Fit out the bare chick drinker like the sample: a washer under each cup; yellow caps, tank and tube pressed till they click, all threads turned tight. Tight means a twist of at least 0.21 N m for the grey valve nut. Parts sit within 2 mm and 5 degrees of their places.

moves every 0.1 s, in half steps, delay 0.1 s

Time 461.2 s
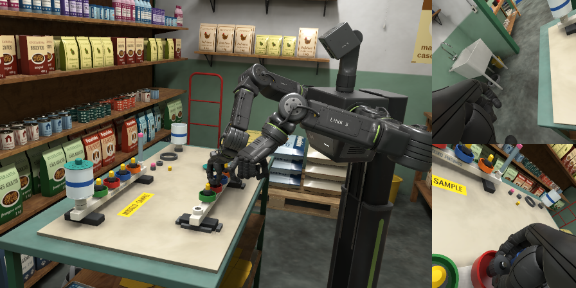C516 R502622563500600500450500587019t509523604i520554606m505555605r491536547l482535543e536536601 L520582462500600501591499540028t513489590i513432592m505463562r491466555l482467550e615555459

R502502505501456498500t500499500i500501500m500501500e484500530
R501502503501412498500t500499500i499501500e464506572
R501500503500378500500t500499500i499502500m500502500e452510602
R500498500497362501500t500498500i500502500m500503500
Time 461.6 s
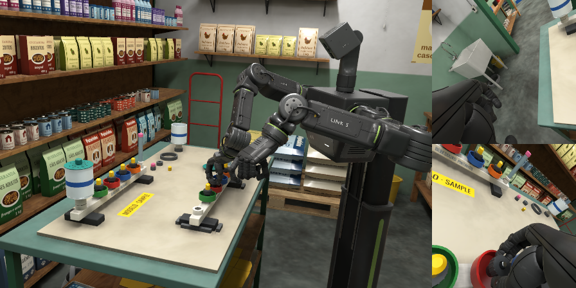C516 R502623563501600501428500570023t509521604i520556606m505556605r491536547l482535543e532536610 L521582462500600501591499540028t513489590i513433592m505463562r491466555l482467550e615555459

R503498499497358501500t501494500i500507500m500507500r500500501l500500501e462508620
R503498499498358499500t502494500r500499504l500500503e461536639
R504498500498358499500t503496500r500499503l501498504e467548642
R502498501498358499500t502499500r500499505l500499503
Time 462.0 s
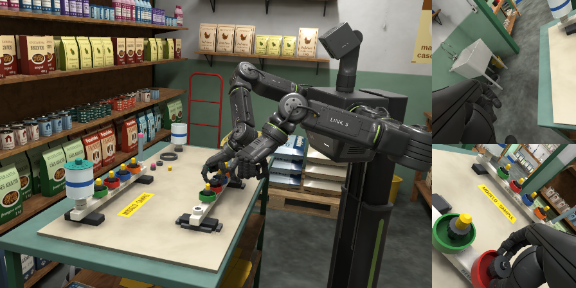C516 R502623562501600501400501498036t511515604i520563606m505563605r492535550l482535545e526540630 L521582462500600501591499540028t513489590i513432592m505463562r491466555l482467550e615555458

R501498503497356501500t501501500r500499504
R503498503498358499500r500499504l501499502e502502582
R503498503498372499500r500500502l501499503
R501496503496392500500e504492523
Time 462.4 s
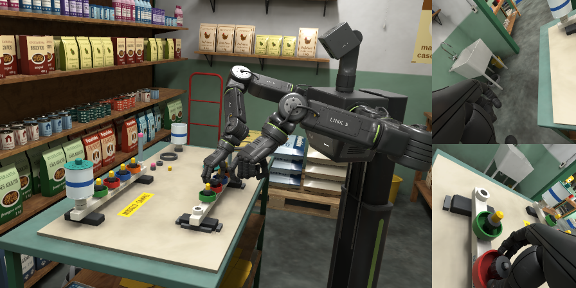C516 R503623562501600502431503428036t512515604i520564606m505563605r492534555l482533548e525541645 L520582462500600501591499540028t513489590i513433592m505463562r491466555l482467550e615555458

R498496499496406500500
R496496499496408500500
R497498501496402500500
R501498503496390499500
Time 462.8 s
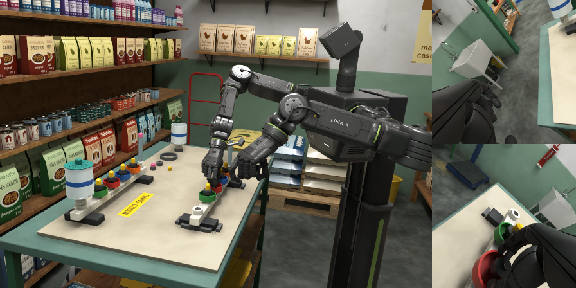C516 R503623562500600502479502402036t512515604i520564606m505563605r492534555l482533550e524547649 L521582462500600501591499540028t513489590i513432592m505463562r491466555l482467550e615555458

R504498506496378499500
R505498504496366499500e491590441
R507498503496358499500
R506498500497366497500e498526383
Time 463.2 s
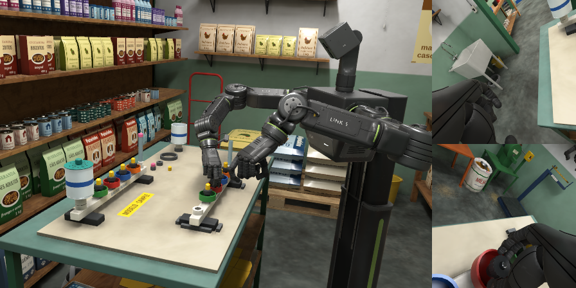C516 R502623563500600502544502410036t512515604i520564606m505563605r492534555l482533550e523563644 L520582462500600501591499540028t513489590i513433592m505463562r491466555l482467550e615555459

R506496500497404497500
R504496501498446499500
hold
hold
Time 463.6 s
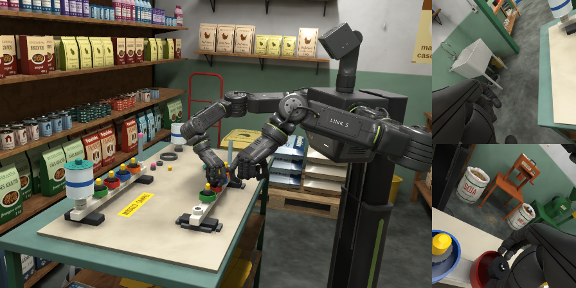C516 R503622562501600500582499443036t512515604i520564606m505563605r492534555l482533550e523565633 L520582462500600501591499540028t513489590i513433592m505463562r491466555l482467550e615555459

hold
Ri500498500
R502500501t501505500i500494500m500495500
R502500501501502503500i500494500
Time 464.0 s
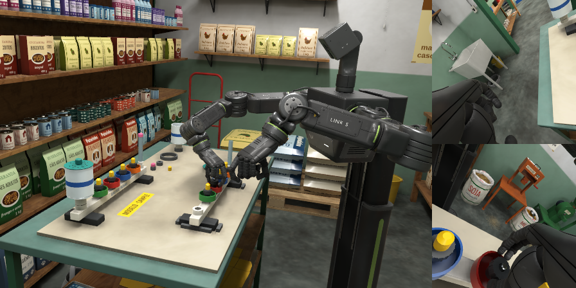C516 R503622562501600500583499445035t512515604i520562606m505563605r492534555l482533550e523564632 L520582462500600501591499540028t513489590i513433592m505463562r491466555l482467550e615555459

Ri500494500m500495500
Rt500499500i500493500m500495500
Ri500493500m500495500
R503500503500508500500i500493499m500495500
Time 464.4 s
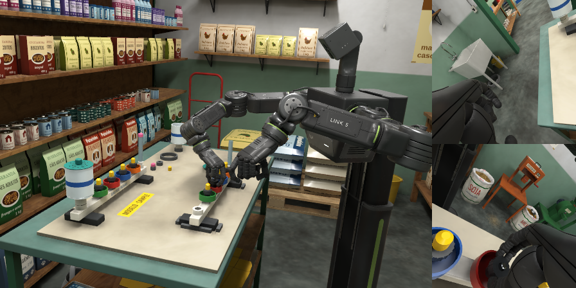C516 R503622562500600500583501444025t513517604i520554606m505556605r492534555l482533550e523564633 L520582462500600501591499540028t513489590i513433592m505463562r491466555l482467550e615555459

R501500503500544500500i500499499m500495500e498490538
R499500502499586502500m500495500
R499498504499620502500t500505499i499496499m500499499e503456593 Le496498500
R499496504497636501500t501514497i499491498m500495497r500500499l500500499
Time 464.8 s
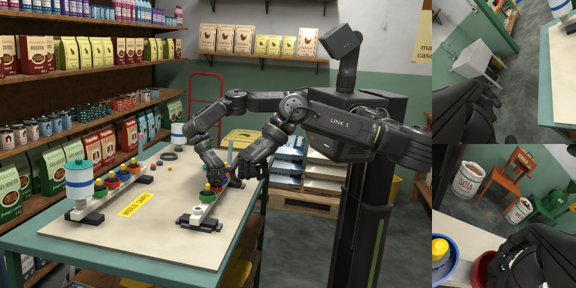C516 R503623562499600502565502424023t512516604i520553605m505552606r492534555l482533550e523561642 L520582462500600501591499540028t513489590i513433592m505463562r491466555l482467550e615555459

R501496503497634501500t502521494i498487496m499491495r500500497l500500498e511408556
R502496501496628500500t503521494i498486495m499489495
R504496501496606500500t504520494i497486495l501500498e524354460
R504496501494578500500r500500498l501501498
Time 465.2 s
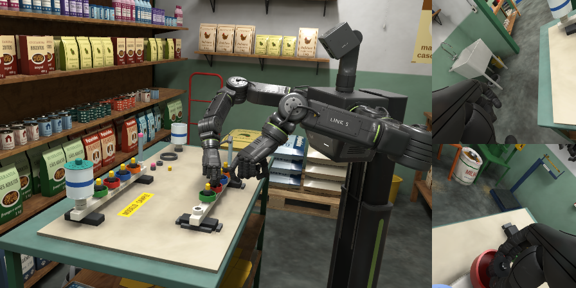C516 R502623562499600503497503400019t510519604i521551605m505551605r492534553l482533548e525544646 L520582462500600501591499540028t513489590i513433592m505463562r491466555l482467550e615554458

R506496502496554500500t506522494i497488496m500491496r500500498
R504496506498540499500t507522494r500500498l500500498e533412421
R504496506500534500500e520452454
R505496504500534500500i498488495r500500498l500500498
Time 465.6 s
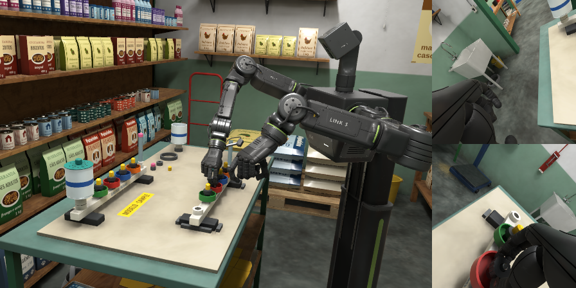C516 R502623562500600501466501406019t510519604i520551606m505551605r492534550l482533546e530527634 L520582462500600501591499540028t513489590i513433592m505463562r491466555l482467550e615555458

R505496504500534500500
R503496503499534502500e480550546
R506496502499536502500t507521494i498487495r500501498l500501499
R504496501499562502500e480562529
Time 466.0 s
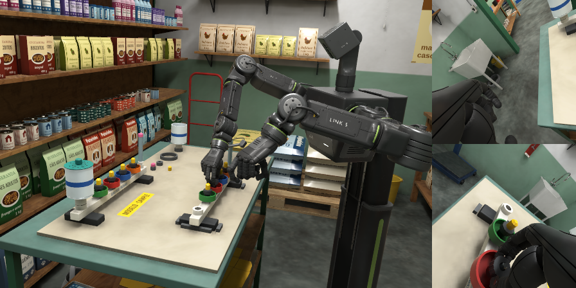C516 R502623562500600501450501414019t511520604i520552606m505552605r492534549l482534544e527533641 L520582462500600501591499540028t513489590i513432592m505463562r491466555l482467550e615555458

R504496501499594502500
R504496501497624501500e485548466
R504496501497638503500t508520494i496486494r500501499l500501499
R504496501499644504500e500516401
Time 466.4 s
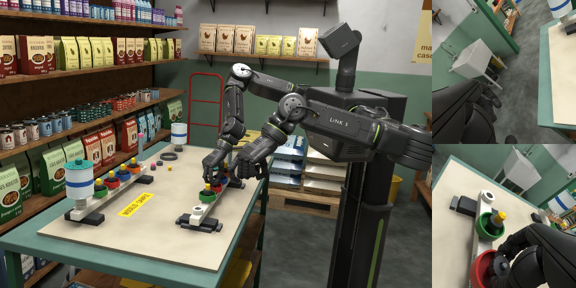C516 R502623563501600501414501449019t511520604i521552606m505552605r492535547l482535543e525541638 L520582462500600501591499540028t513489590i513432592m505463562r491466555l482467550e615555458

R504496501499644504500e509506381
R506496502501646503500e527480364
R504496501501646503500e536480362
R504496500501646503500e552474355
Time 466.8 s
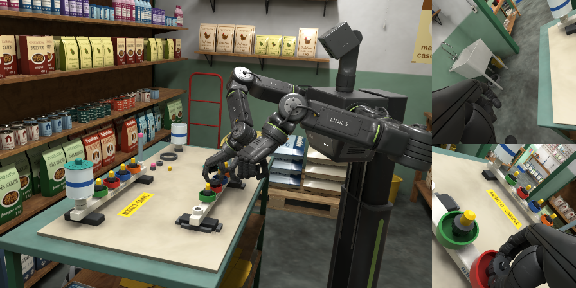C516 R502623563501600500403501526019t513520604i519552606m505551605r492536547l482535542e527540620 L520582462500600501591499540028t513489590i513433592m505463562r491466555l482467550e615555459

R504496500501642503500e563476359
R504494500500608504500t503521494r499501500e556482389
R503494497500566504500
hold
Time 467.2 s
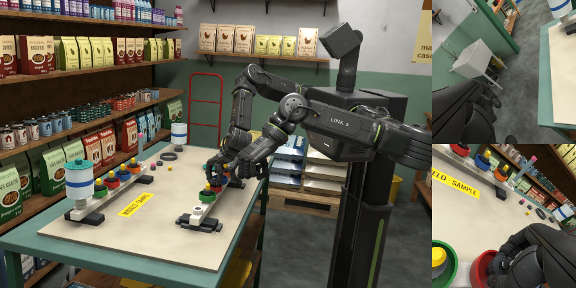C516 R502623563500600501444499583019t514520604i519553606m505551605r491536547l482535542e536536602 L521582462500600501591499540028t513489590i513432592m505463562r491466555l482467550e615554459

hold
hold
hold
R503496499498500499500t502512497i499490497m500494498
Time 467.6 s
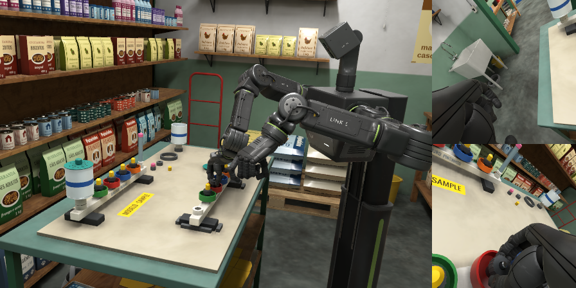C516 R502623563499600501450499587019t513520604i519553606m505552605r491536547l482536542e536536600 L520582462500600501591499540028t513489590i513433592m505463562r491466555l482467550e615554459

R502496501498492499500t500502500i500498500m500499500
R502496501498454499500t500499500i500501500m500501500e480498540
R502496501498412499500t500498500e461504579
R500496500498378499500t500498499i499501499m500501499e455502600
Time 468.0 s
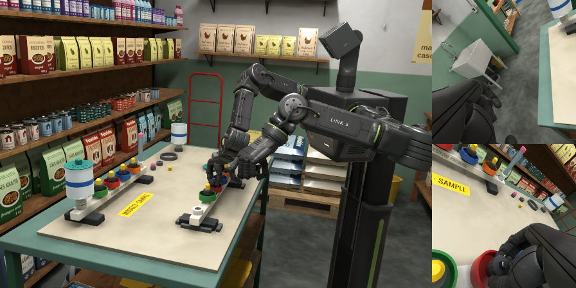C516 R502623563500600501435500576023t513519604i519556606m505554606r491536547l482536542e534536605 L521582462500600501591499540028t513489590i513433592m505463562r491466555l482467550e615555458

R499496497498364499500t500497499i499501499m500502499
R501498496498358499500t500494500i500508499m500509499r500499502l500499502e462510620
R505498498499356502500m500510500r500499503l500499503e459538639
R504498500499356502500t500499501i501506500m500506500r500498506l501498505
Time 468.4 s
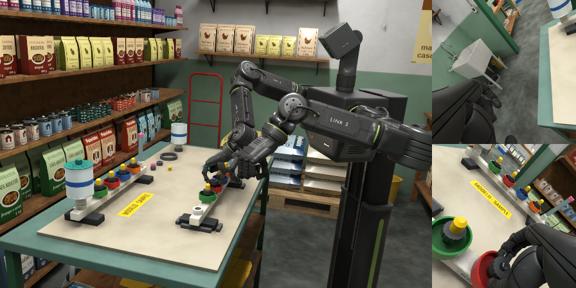C516 R502623562501600501400501509035t513514604i519562605m505562605r491535548l481535544e527537624 L521582462500600501591499540028t513489590i513432592m505463562r491466555l482467550e615555458

R501498503497356501500i501501500l500499502
R501498503497356501500r500500503l501498503
R503500503498360499500t500501500r500500502e502502578
R504498501497376501500t500501500l501499502
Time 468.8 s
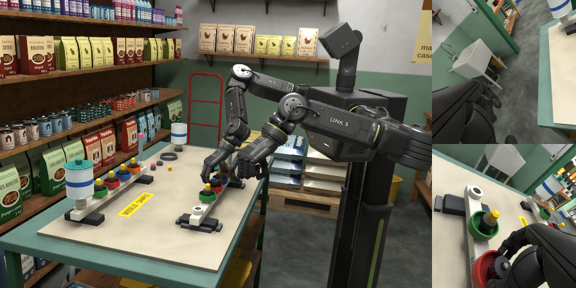C516 R503623562501600501425501434036t513515605i520563605m505563605r491534553l482532548e525540642 L520582462500600501591499540028t513489590i513432592m505463562r491466555l482467550e615555458

R501496503497398501500r500500502e508478514
R498494499497414501500e499506513
R496496499497418501500r500500501l500501501
R498498499497412501500
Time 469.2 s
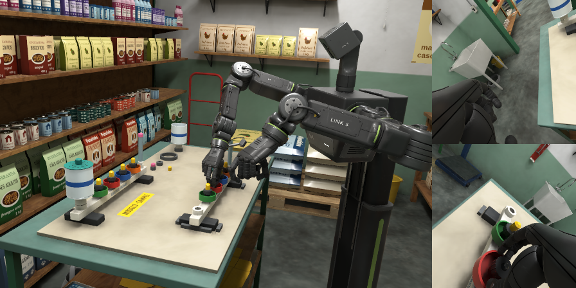C516 R503622562500600501469501405035t513515605i520563605m505563605r491534555l482532549e526540646 L521582462500600501591499540028t513489590i513432592m505463562r491466555l482467550e615555458

R502500505498402499500
R503498508498388499500
R504498506496374499500
R506498502496362499500e492574422
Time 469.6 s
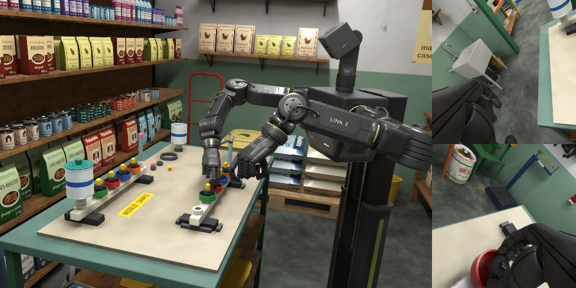C516 R502623562499600502526502403035t513515605i520563605m505563605r491534555l482533550e523559649 L520582462500600501591499540028t513489590i513433592m505463562r491466555l482467550e615555459

R508498501496356499500e494544388
R508498501498382499500e499510392
R506498502498426499500
R503496503500466500500
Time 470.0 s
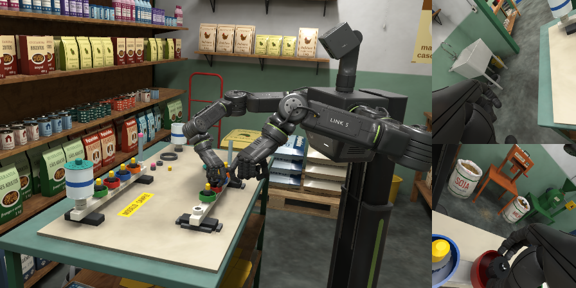C516 R503623562500600499580499441035t513515605i520563605m505563605r491534555l482533550e523564634 L520582462500600501591499540028t513489590i513432592m505463562r491466555l482467550e615554458

hold
hold
hold
Rt500503500i500497500m500497500
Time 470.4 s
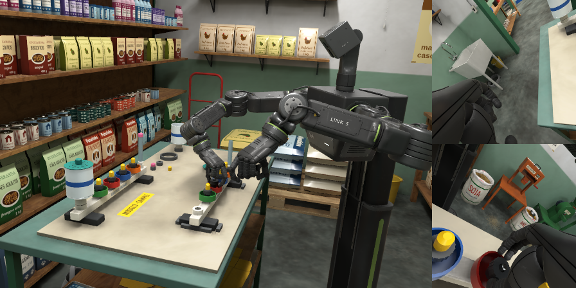C516 R503622562500600500583500445035t513515605i520563605m505563605r491534555l482533550e523564633 L520582462500600501591499540028t513489590i513433592m505463562r491466555l482467550e615554458

R502500501501500503500t500505500i500496500m500495500
R501500503501502503500t500505500i500496500
Rt499500500i500496500m500496500
Rt500499500i500496500m500496500
